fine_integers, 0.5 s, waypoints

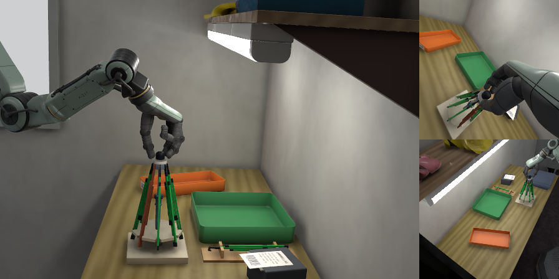R 516 434 294, -1 0 -100, -1 100 0, 27, tips 20 33 149, 31 80 150, 8 80 150, -13 51 70. Base. Camera 1639 -184 634, -80 56 -23, 56 83 6
51645,43414,29416,190,-31355,26,2734,1952,3331,14859,3070,7989,15019,777,7961,15018,-1350,5061,6991,0,0,0

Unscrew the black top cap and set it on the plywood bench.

51403,43626,29375,-12198,-28926,61,2768,1971,3283,14861,3087,7945,15015,775,7971,15016,-1349,4890,7885,8,0,-1
